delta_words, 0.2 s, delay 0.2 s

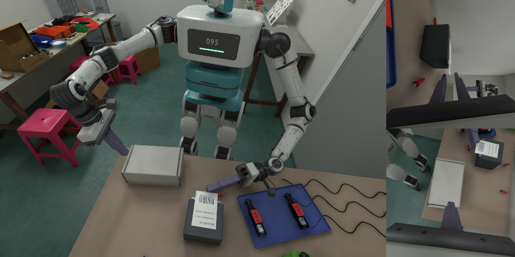R -241 529 378, 31 95 -2, -7 0 -100, 0. L 67 611 278, -95 7 -32, -2 -99 -15, 25. Base. Camera 690, 1 73 68, 100 -1 0

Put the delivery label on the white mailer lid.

R right 0 L left 3 down 1 near 17 tipaway 0 B500500500
